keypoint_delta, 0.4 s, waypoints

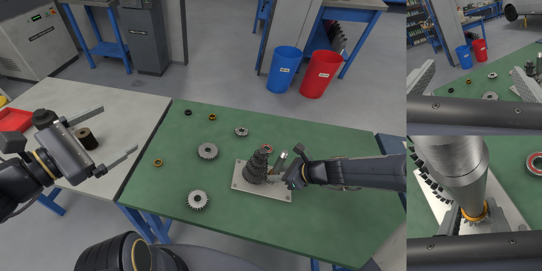R 259 633 372, -49 76 42, 65 0 76, 35. L -189 306 290, 66 7 75, 70 30 -65, 110. Base. Camera 700, 0 75 66, 100 0 0

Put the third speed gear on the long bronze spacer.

R503495498495501492507501506 L500500500 B500500500
